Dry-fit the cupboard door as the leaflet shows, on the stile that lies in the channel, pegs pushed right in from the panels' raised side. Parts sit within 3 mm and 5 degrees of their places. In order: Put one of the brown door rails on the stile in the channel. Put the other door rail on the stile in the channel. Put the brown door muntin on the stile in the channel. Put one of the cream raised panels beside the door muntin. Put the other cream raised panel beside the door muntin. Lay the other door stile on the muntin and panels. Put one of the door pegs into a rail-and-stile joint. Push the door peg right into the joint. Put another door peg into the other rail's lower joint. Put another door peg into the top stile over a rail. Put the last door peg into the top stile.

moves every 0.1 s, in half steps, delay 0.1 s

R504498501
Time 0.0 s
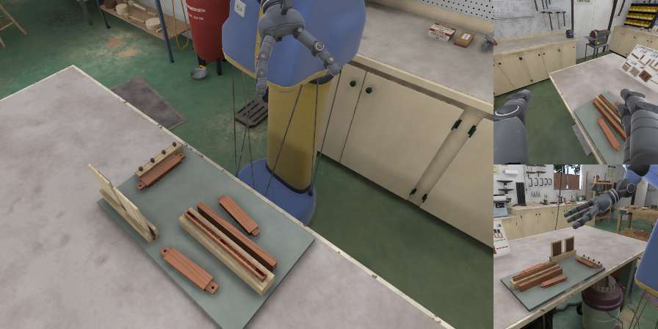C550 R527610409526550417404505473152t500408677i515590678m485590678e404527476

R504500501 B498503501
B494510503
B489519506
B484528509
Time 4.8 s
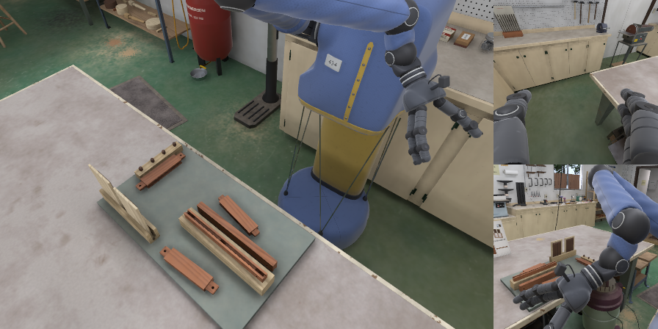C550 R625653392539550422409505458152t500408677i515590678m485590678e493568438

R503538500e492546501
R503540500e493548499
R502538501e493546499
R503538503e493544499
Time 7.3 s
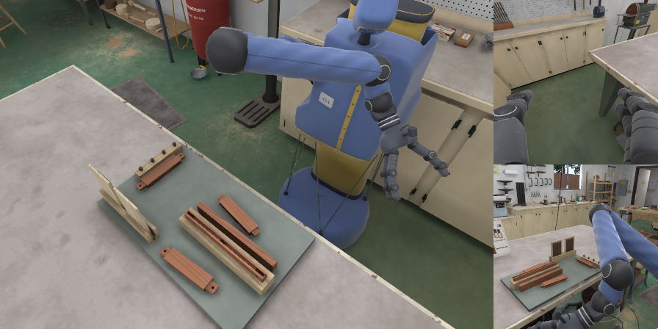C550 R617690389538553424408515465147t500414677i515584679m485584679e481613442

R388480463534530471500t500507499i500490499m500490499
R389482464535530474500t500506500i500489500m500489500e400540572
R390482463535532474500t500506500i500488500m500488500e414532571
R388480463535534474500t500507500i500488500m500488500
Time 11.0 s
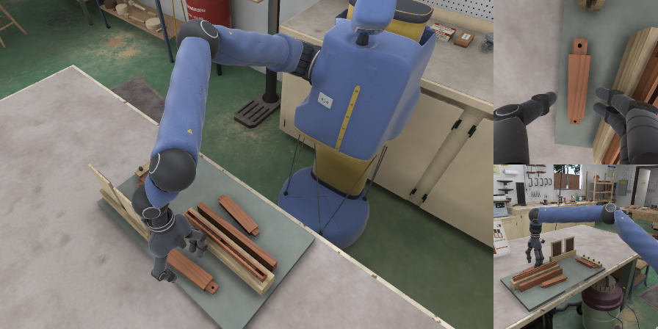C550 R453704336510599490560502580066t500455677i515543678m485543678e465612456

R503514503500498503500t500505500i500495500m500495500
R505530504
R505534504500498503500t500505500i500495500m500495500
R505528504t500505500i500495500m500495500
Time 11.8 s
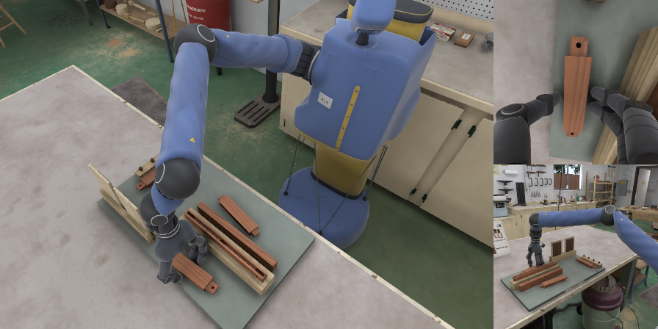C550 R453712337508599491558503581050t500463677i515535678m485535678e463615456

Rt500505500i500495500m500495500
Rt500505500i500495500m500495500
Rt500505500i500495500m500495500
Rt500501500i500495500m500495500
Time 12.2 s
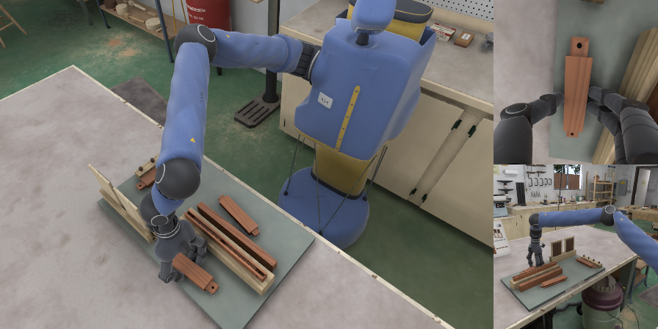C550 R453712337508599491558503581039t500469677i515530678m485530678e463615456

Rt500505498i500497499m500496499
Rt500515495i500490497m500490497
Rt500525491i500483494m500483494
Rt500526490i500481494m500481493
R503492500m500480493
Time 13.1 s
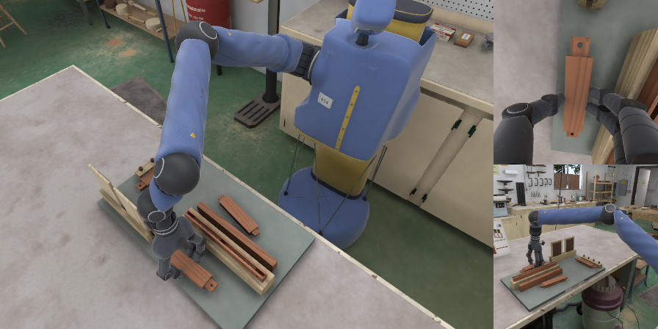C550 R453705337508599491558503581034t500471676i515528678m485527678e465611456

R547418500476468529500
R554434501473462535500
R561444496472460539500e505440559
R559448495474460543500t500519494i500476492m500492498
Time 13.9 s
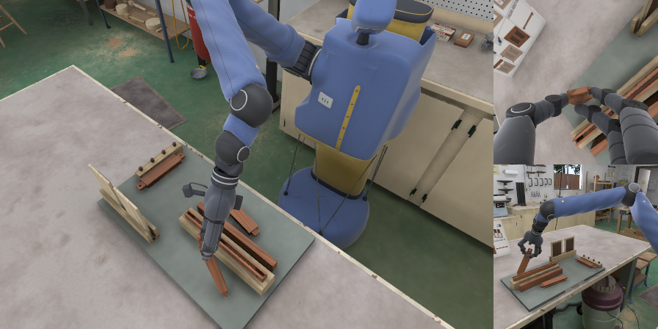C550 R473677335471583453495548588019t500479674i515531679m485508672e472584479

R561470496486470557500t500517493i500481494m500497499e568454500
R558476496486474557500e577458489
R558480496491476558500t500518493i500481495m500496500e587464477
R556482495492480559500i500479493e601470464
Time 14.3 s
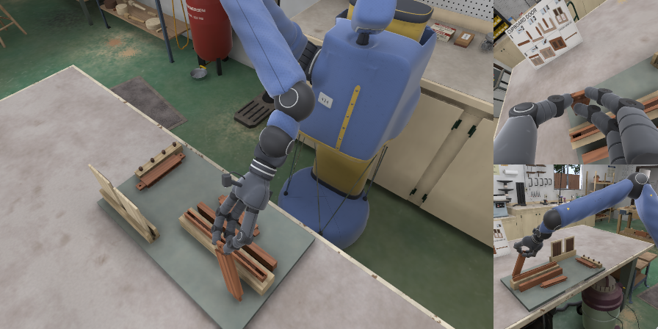C550 R485670333453561436455546577008t500485673i515524677m485507672e487573480

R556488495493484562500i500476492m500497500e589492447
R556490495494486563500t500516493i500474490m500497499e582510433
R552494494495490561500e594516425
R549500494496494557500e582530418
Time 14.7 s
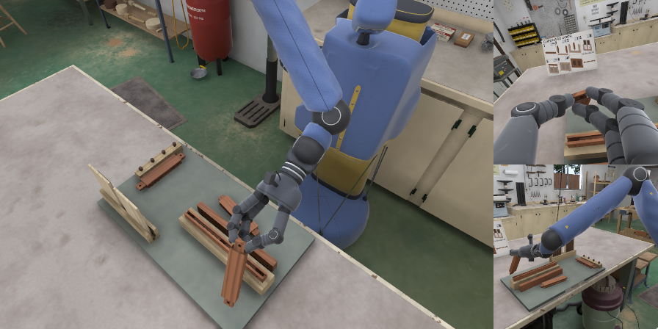C550 R497667332441533426429522567006t500486673i515526678m485504672e507570471

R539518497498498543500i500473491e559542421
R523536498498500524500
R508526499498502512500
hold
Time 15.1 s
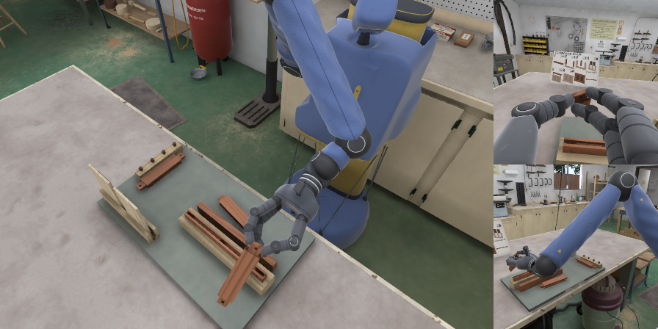C550 R504670331437513424423499564005t500486673i515526679m485503671e520576456

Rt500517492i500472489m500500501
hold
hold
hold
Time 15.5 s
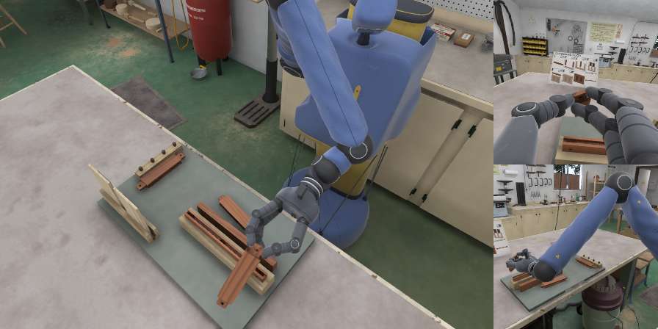C550 R505671331436512424423498564005t500486673i515525679m485502671e522577455

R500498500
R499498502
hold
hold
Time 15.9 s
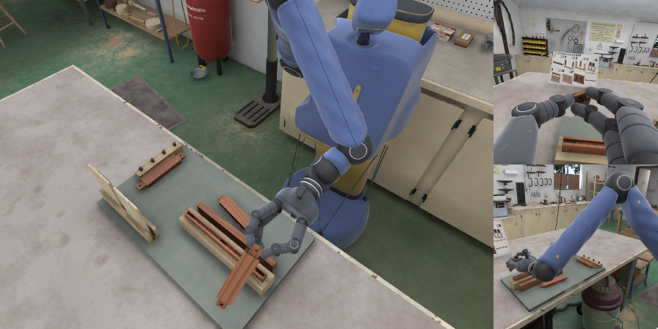C550 R504671331436512424424498564005t500486674i515525679m485502672e522577454

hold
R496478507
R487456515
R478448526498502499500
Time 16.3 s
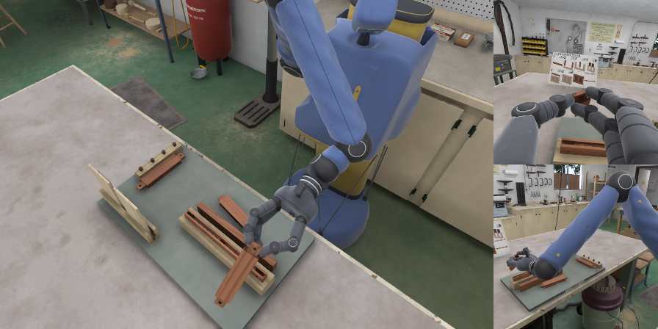C550 R503669332436512424424497564005t500486674i515525679m485502672e521576456

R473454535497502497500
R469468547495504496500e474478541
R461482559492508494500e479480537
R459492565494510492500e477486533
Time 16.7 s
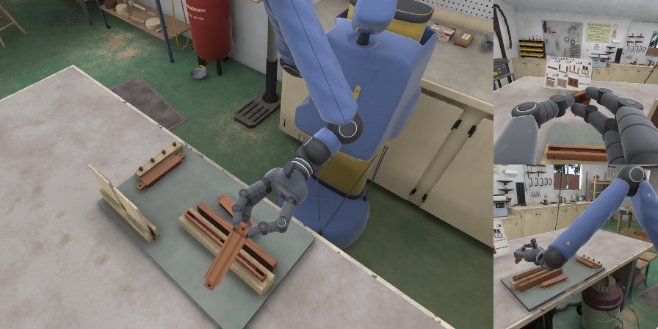C550 R497661339435512425425500566005t500486674i515525679m485502672e516570466

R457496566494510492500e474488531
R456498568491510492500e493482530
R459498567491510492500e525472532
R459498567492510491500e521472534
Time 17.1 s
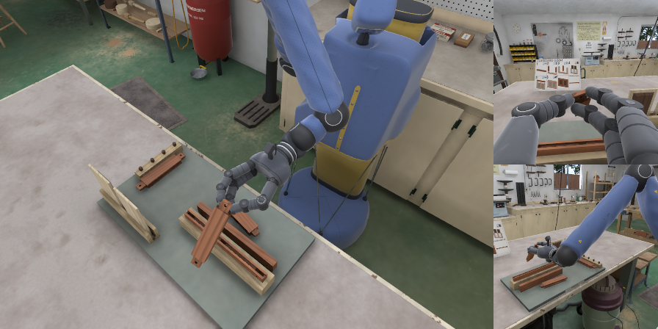C550 R486661356430512429430511571005t500486674i515525679m485502672e512566474

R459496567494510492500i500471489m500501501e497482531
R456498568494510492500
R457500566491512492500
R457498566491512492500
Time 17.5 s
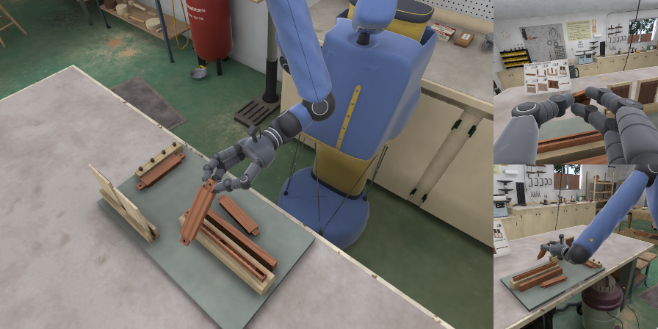C550 R476660371427512433436519574005t500486674i515525679m485502672e513560483

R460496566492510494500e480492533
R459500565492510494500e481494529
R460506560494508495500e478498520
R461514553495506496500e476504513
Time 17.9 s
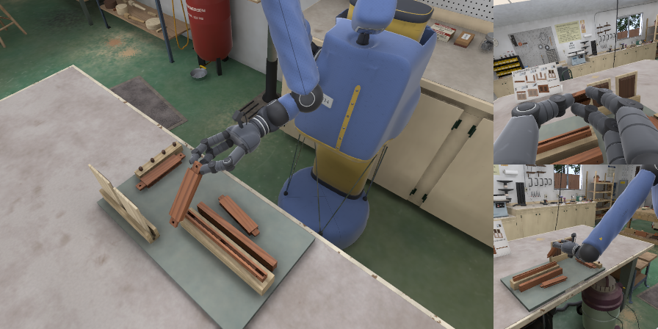C550 R466661386423513438442528577005t500486674i515525679m485502672e508558490

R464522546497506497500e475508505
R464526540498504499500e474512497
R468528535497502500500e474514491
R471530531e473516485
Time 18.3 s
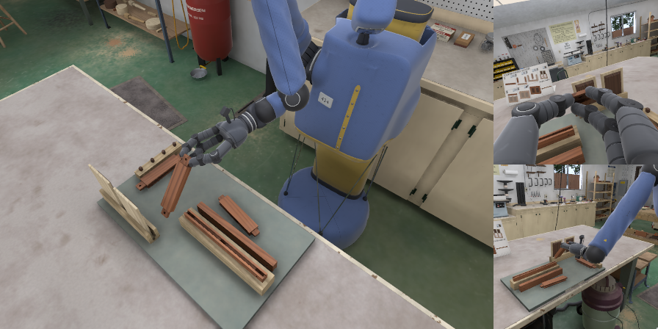C550 R457666396421513439445531578005t500486674i515525679m485502672e503559493

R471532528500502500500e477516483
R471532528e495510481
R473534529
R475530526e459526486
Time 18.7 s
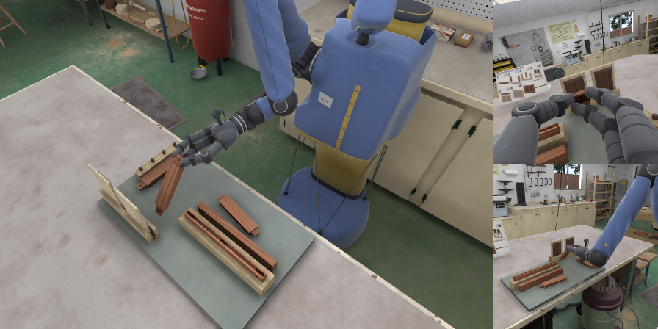C550 R450674402421513440445531578005t500486674i515525679m485502672e500562490

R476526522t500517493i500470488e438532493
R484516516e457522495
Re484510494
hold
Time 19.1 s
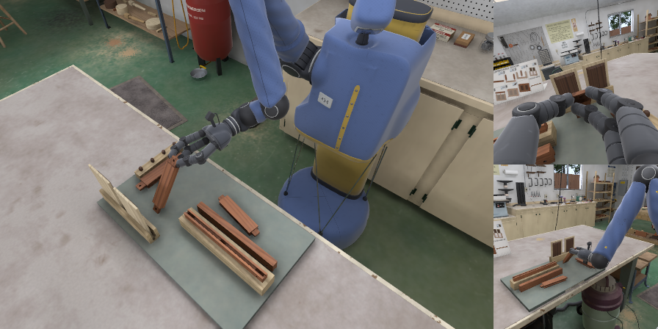C550 R445680406421513440446531578005t500486675i515525679m485502672e491566489

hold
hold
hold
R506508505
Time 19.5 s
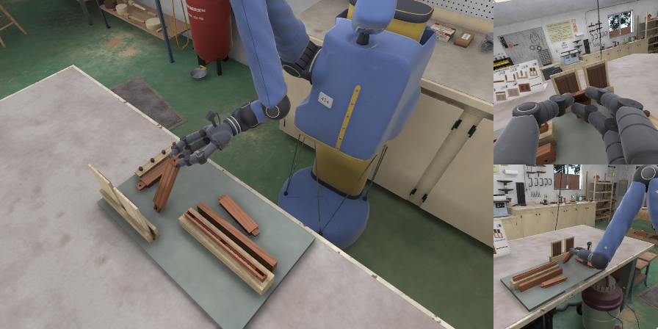C550 R446679406421513440446531578005t500486675i515525679m485502672e492566488

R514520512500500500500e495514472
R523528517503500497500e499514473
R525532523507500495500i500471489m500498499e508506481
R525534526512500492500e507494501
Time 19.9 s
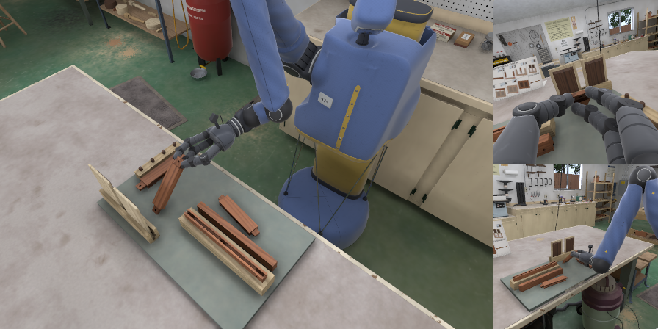C550 R448685409421515440446531578005t500486675i515525679m485503672e492568484

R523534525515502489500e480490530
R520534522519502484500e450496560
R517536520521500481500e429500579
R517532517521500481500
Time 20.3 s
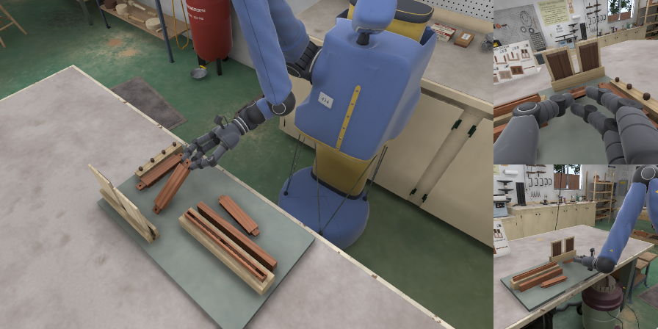C550 R453693414423529444450526582005t500486675i515525679m485502672e491567488

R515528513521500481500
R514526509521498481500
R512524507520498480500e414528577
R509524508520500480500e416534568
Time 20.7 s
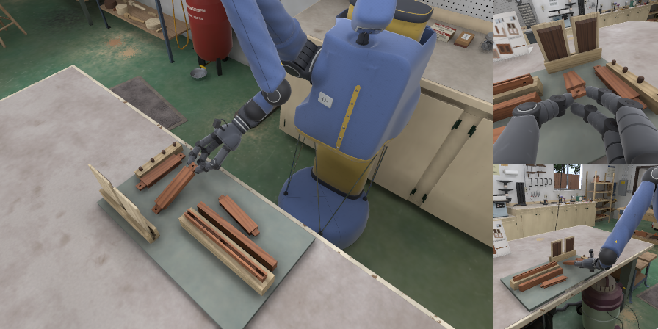C550 R455701417428548449452520586005t500486675i515525679m485502672e479568502

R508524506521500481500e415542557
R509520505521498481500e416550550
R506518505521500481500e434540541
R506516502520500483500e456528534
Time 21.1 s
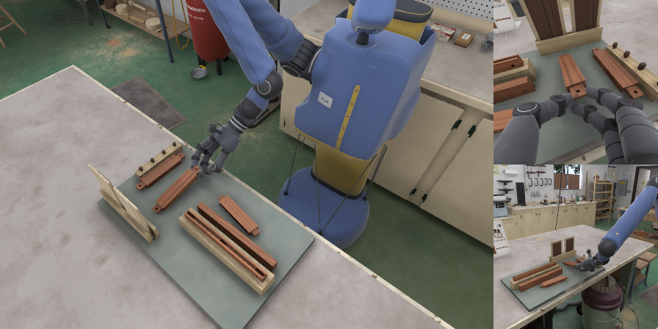C550 R457707419437565458455513588005t500486675i515525679m485501672e463575513

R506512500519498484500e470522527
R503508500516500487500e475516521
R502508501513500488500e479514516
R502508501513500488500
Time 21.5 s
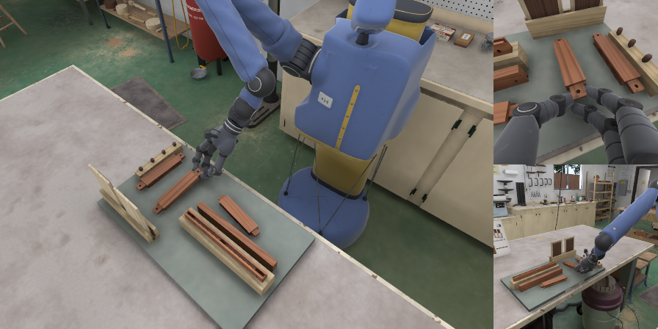C550 R457710419444576467456506589005t500486675i515525679m485501672e457579518

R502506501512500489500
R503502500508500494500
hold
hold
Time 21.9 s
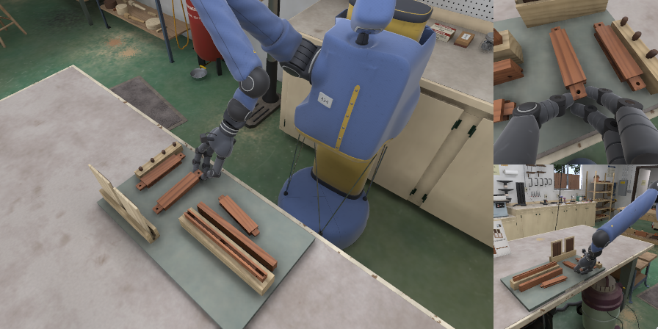C550 R457712419450582473456503590005t500486675i515525679m485501671e455581519

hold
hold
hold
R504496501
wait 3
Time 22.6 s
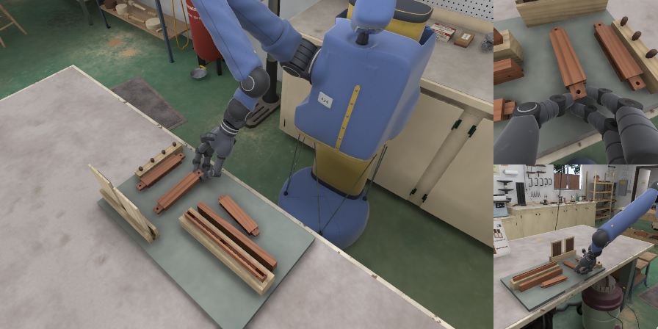C550 R458712419450582473456503590005t500486675i515525679m485501671e455581519

Rt500509496i500485495
Rt500499500i500499500
Rt500498500i500501500m500502500
Rt500497500i500502500m500503500
Rt500497500i500503500m500505501
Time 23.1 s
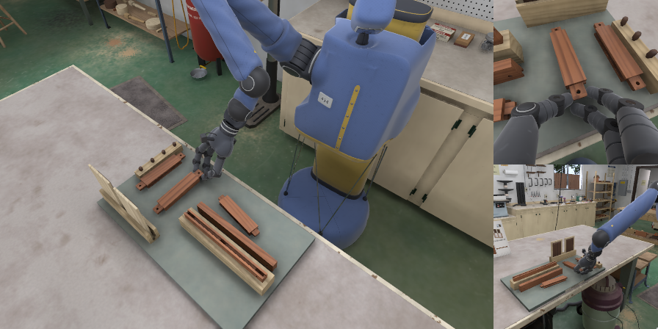C550 R458712419450582473456503590008t500484675i515527680m485502671e455581519

Rt500491500i500506499m500515503
Rt500487501i500508499m500521505
Rt500488501i500504499m500522505
Ri500499499m500523505
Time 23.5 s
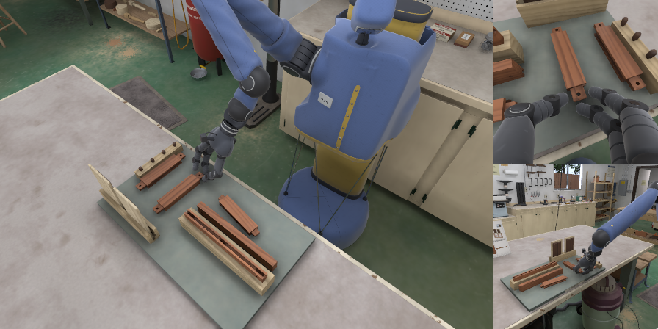C550 R458711419450582473456503590028t500473675i515533679m485514673e455581519

Rt500497501m500523505
R502500501m500522505
R502500501m500521505
Ri500499500m500518504
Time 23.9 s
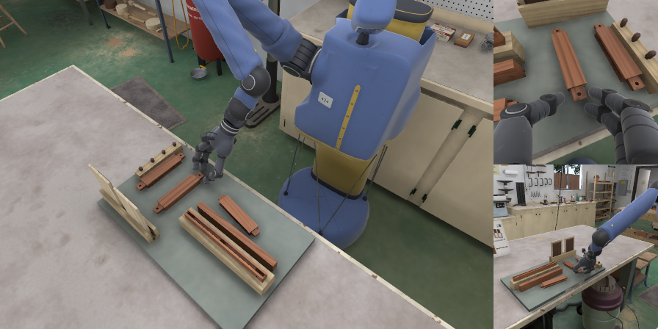C550 R458711419450582473456502590039t500469677i515532678m485528676e455580519

R502502501m500516504
hold
hold
Rm500512503
R500488503t500490500i500509500m500521502
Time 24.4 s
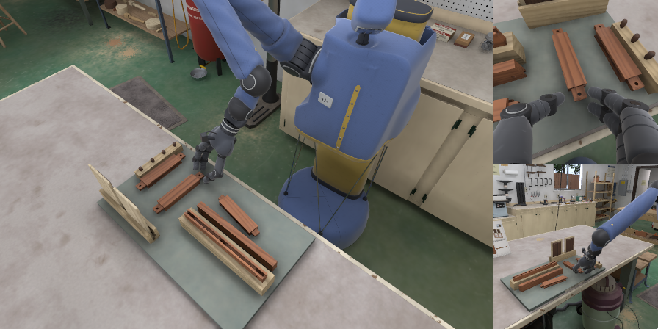C550 R458710419450582473456502590041t500469677i515531678m485534678e455580519

R500460506500498497500t500486500i500513500m500527501
R488444493510492488500t500488500m500513499
R462450468527482471500m500496498e453536537
R442468448538476458500m500488499e436564504
